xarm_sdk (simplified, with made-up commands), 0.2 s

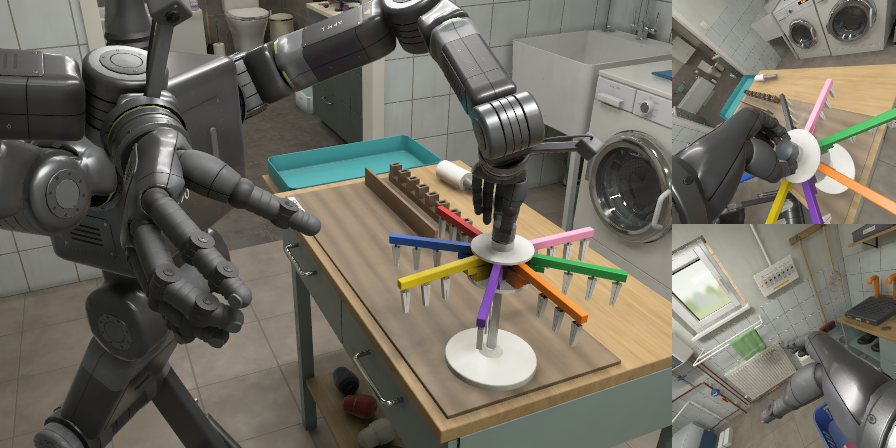R 422 -378 506, 91 4 -42, 8 -99 8, 96, tips 15 -12 123, 21 106 124, 4 106 125, -13 107 122, -28 104 102. L 489 175 263, 0 0 -100, 17 -98 0, 29, tips 15 -24 125, 21 -67 126, 4 -67 126, -13 -69 121, -27 -73 109. Base. Camera 617 -690 724, -38 80 -47, 91 41 -3
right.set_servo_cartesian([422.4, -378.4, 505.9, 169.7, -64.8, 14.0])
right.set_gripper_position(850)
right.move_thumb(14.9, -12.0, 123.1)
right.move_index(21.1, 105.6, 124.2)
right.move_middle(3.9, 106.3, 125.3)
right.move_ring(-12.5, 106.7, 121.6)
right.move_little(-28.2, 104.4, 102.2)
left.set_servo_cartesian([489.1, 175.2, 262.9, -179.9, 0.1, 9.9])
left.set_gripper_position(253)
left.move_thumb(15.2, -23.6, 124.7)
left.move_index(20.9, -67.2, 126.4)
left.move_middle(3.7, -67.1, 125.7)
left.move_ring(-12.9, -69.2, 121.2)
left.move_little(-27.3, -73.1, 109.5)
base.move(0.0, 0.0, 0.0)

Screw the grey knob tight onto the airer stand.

right.set_servo_cartesian([421.9, -378.1, 506.1, 169.8, -64.8, 13.9])
left.set_servo_cartesian([488.7, 174.9, 263.0, -179.9, 0.2, 9.4])
left.set_gripper_position(120)
left.move_thumb(15.2, -24.6, 124.7)
left.move_index(20.9, -63.2, 125.4)
left.move_middle(3.7, -66.1, 125.7)
left.move_ring(-12.9, -64.2, 121.2)
left.move_little(-27.3, -68.1, 109.5)
